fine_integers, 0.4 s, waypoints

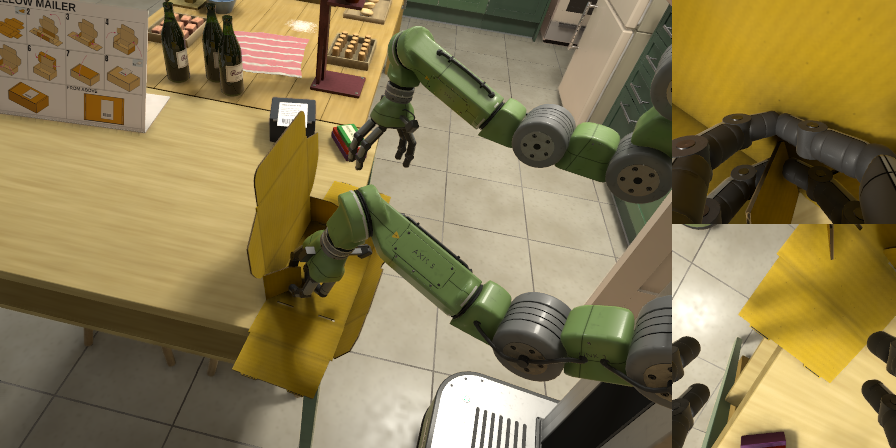R 542 -265 885, 6 18 -98, 73 66 16, 110, tips 18 -63 147, 18 63 147, -18 64 147, -18 -63 147. L 595 76 799, 39 -2 -92, -57 78 -26, 0, tips 18 0 142, 18 -9 144, -18 -8 146, -18 6 146. Base. Camera 401 626 1538, 18 -69 -70, -94 -33 9
54225,-26518,88501,-12544,-28440,-2894,10983,1811,-6289,14683,1842,6294,14693,-1842,6362,14680,-1842,-6250,14670,59518,7642,79860,-9127,26122,-2155,0,1778,41,14173,1842,-872,14385,-1842,-808,14575,-1842,625,14600,0,0,0

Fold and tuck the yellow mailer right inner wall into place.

50253,-29706,85691,-15708,-25423,-3974,11079,1815,-6297,14679,1842,6336,14704,-1842,6324,14688,-1842,-6285,14663,59072,7666,77211,-9017,26275,-1799,0,1830,-1081,13609,1842,1932,13027,-1842,1764,12999,-1842,-2145,12915,0,7,8
